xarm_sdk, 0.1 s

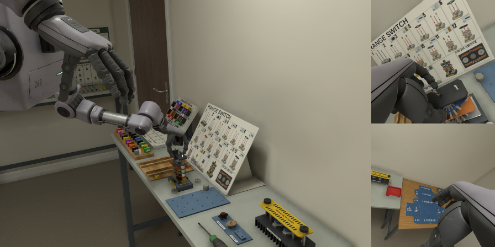R 325 -310 599, 0 0 -100, 100 0 0, 96, tips 15 -12 123, 26 105 124, 5 106 125, -16 106 122, -40 102 103. L 343 461 143, 3 -2 -100, -76 -65 -1, 26, tips 15 -18 125, 23 -75 126, 5 -44 64, -12 -42 57, -28 -39 52. Base. Camera 554 -887 752, -12 94 -33, 99 11 -4
right.set_servo_cartesian([325.2, -310.3, 598.9, -180.0, 0.0, 90.0])
right.set_gripper_position(850)
right.move_thumb(15.0, -12.0, 123.1)
right.move_index(25.9, 105.4, 124.4)
right.move_middle(5.0, 106.3, 125.3)
right.move_ring(-16.1, 106.2, 121.7)
right.move_little(-39.7, 102.0, 103.2)
left.set_servo_cartesian([343.0, 461.5, 142.6, -179.3, -2.1, -49.3])
left.set_gripper_position(231)
left.move_thumb(15.5, -18.4, 124.9)
left.move_index(23.0, -75.0, 125.6)
left.move_middle(5.0, -44.0, 64.3)
left.move_ring(-11.7, -42.3, 56.9)
left.move_little(-27.6, -39.4, 52.2)
base.move(0.0, 0.0, 0.0)

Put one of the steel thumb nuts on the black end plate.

right.set_servo_cartesian([325.1, -310.5, 598.7, -180.0, 0.0, 90.0])
left.set_servo_cartesian([343.0, 461.5, 143.1, -179.3, -2.1, -49.3])
left.set_gripper_position(248)
left.move_thumb(15.5, -16.2, 124.8)
left.move_index(22.7, -76.7, 125.6)
left.move_middle(5.0, -43.0, 71.0)
left.move_ring(-11.7, -40.2, 64.0)
left.move_little(-27.6, -38.5, 56.7)
base.move(0.1, -0.1, 0.0)
